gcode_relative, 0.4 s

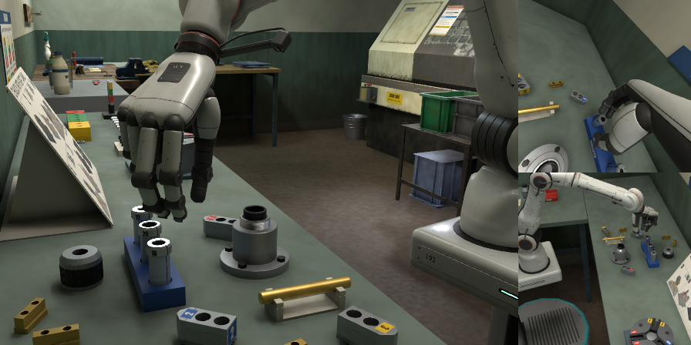R 641 -112 138, -1 0 -100, 84 55 -1, 47, tips 21 32 176, 34 100 178, 8 101 178, -14 57 94, -30 55 84. Camera 918 501 364, -52 -81 -27, -84 54 1

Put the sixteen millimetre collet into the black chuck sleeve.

G91 G1 X35.8 Y5.4 Z-8.1 A-0.1 B0.0 C-2.0 S46.9
